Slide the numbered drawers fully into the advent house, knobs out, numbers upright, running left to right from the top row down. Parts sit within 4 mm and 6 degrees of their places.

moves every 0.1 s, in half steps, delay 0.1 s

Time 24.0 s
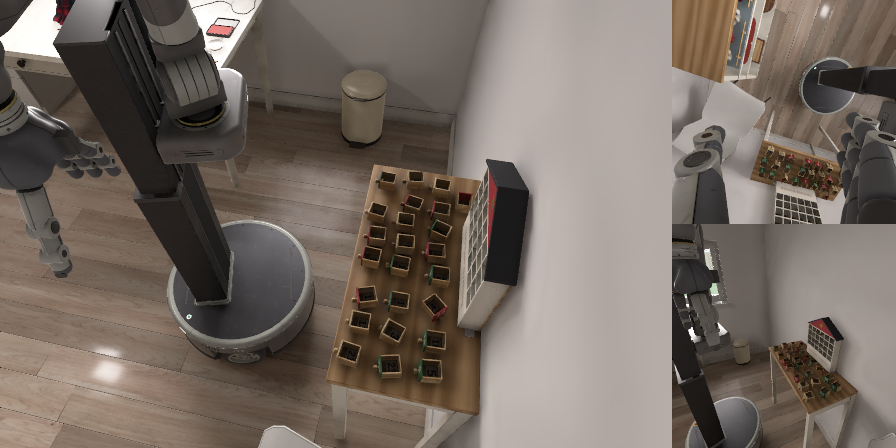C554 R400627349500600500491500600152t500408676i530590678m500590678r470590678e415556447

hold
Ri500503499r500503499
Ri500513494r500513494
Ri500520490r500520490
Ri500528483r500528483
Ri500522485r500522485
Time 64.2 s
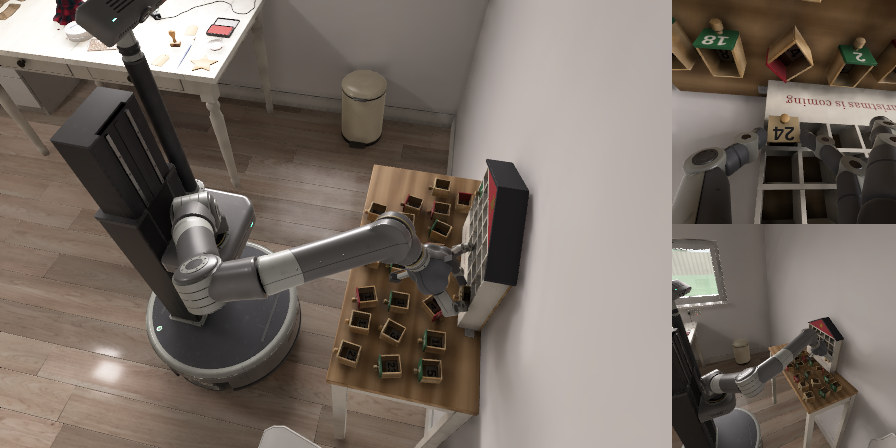C554 R570728367567574494512497599041t500466676i530614666m500531678r470614666e429697355

Rt500502500i500500499m500496499
Rt500501500i500500499m500499500
Rt500499500i500501500m500501500
Rt500498500i500501500m500502500
Rt500496500m500503500
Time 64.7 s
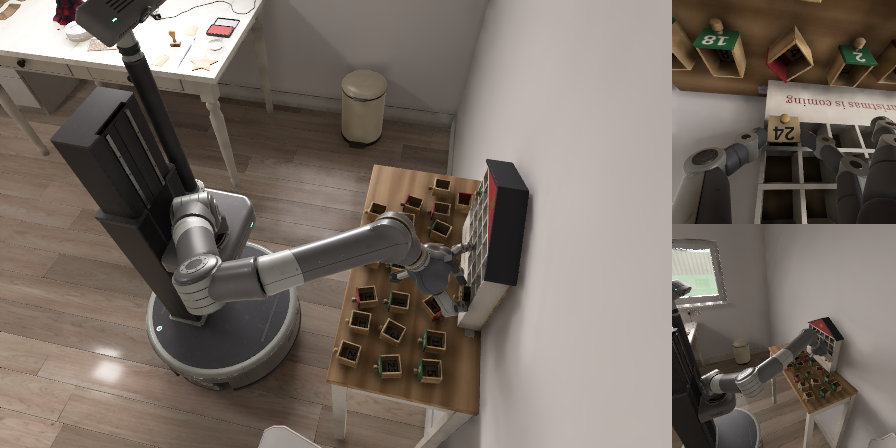C554 R570728367567574494512497599043t500466676i530615665m500532679r470614665e428697355

Rt500496500m500504500
Rt500498500i500505496m500504500r500503498
Rt500499500i500510492r500507495
Rr500508494
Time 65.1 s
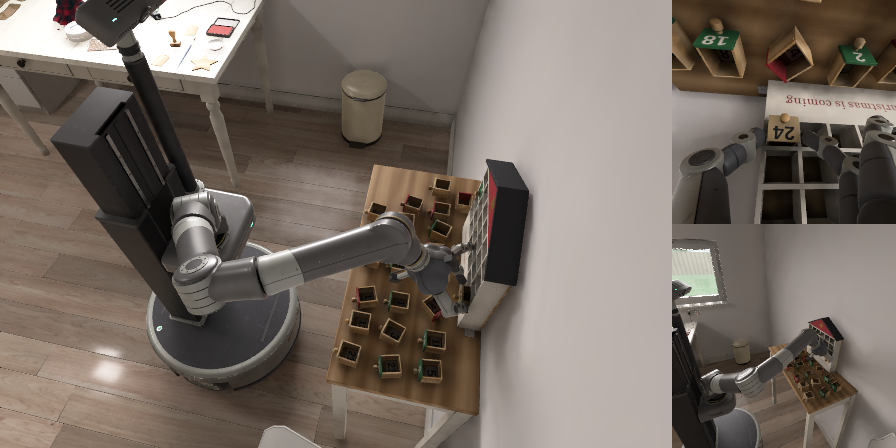C554 R570728367567574494512497599050t500462676i530612667m500536679r470616664e428697355

R487500500499494503500i500506495r500506495e493510492
R475502502497488503500i500505496r500504497e483510487
R468502505497484503500i500505496
R470500517498484505500r500502498
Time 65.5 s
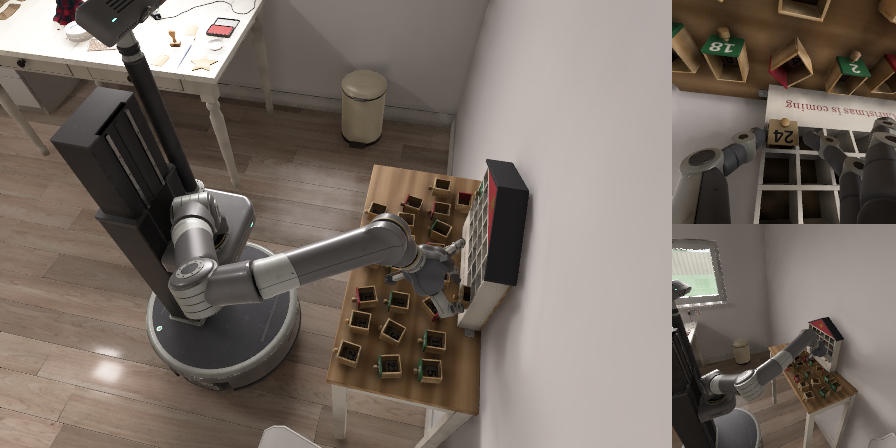C554 R566729368566575497506499600051t500462676i530618663m500536679r470623659e427699353

R485502535498490505500i500505495
R504500545499496503500r500501499
R522500532i500503497
R533502509i500505496
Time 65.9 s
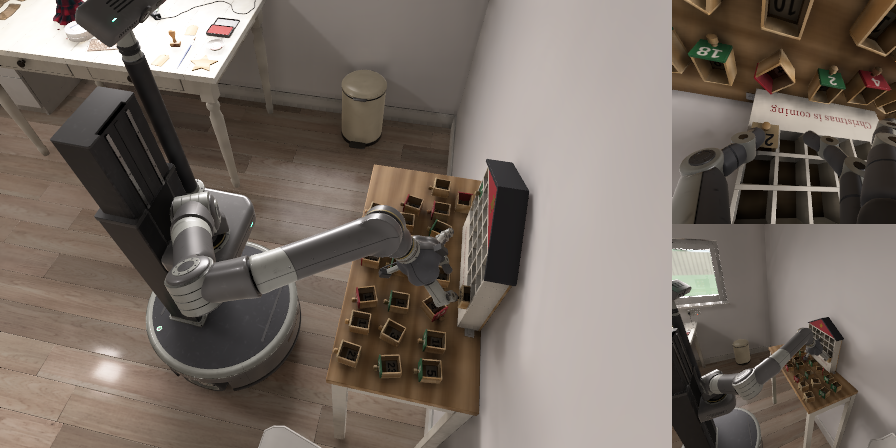C554 R564729376564577501499500600051t500462676i530620661m500536679r470624657e425697354

R535504496e532512507
R530502494i500504496
R518502496i500501499
R508498499499500498500t500499500
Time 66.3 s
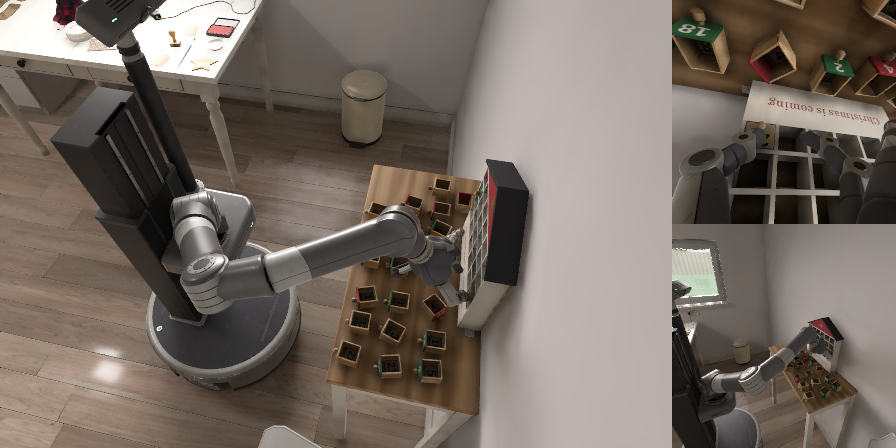C554 R571729375564577501500500600050t500464675i530625657m500536679r470624657e432698356

Rt500498501
Rt500497501
R503498501
R491500505t500496501
R476500511
